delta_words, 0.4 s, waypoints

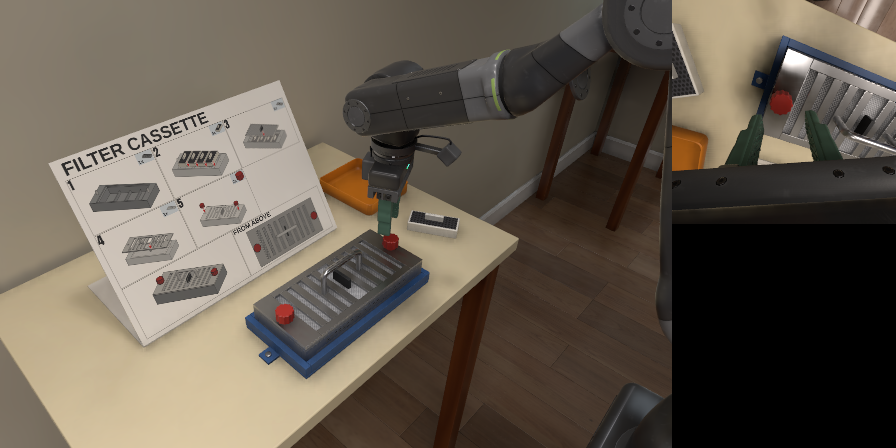R 88 531 717, 0 100 0, -33 0 -94, 42. Base. Camera 1496, 0 60 80, 100 0 0

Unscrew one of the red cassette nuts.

R right 7 down 44 near 1 close 4 B500500500
